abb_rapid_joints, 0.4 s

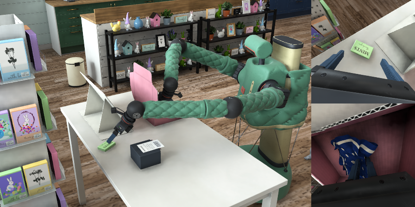R joints 118 7 -110 85 -77 88 -122, 806 133 25, 20 -25 -95, -22 93 -29, 19. L joints 106 33 -105 40 -58 63 -33, 1141 422 80, 50 -35 -79, -57 -82 0, 110. Torso joints 330. Base. Camera 1307 1931 954, -23 -88 -42, -97 26 -2
T_ROB_R: MoveAbsJ [117.6,6.6,-110.0,84.9,-76.9,87.6,-122.3], vmax, fine, tool0;
T_ROB_R: g_MoveTo 19.0;
T_ROB_L: MoveAbsJ [105.5,33.1,-104.7,40.1,-57.7,62.7,-32.8], vmax, fine, tool0;
T_ROB_L: g_MoveTo 109.5;
Set_torso [330.0];
Set_base [0.0,0.0,0.0];

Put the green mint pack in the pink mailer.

T_ROB_R: MoveAbsJ [121.1,6.8,-108.1,82.4,-73.7,90.9,-125.1], vmax, fine, tool0;
T_ROB_R: g_MoveTo 22.4;
T_ROB_L: MoveAbsJ [104.4,31.7,-104.4,38.1,-57.5,62.4,-33.6], vmax, fine, tool0;
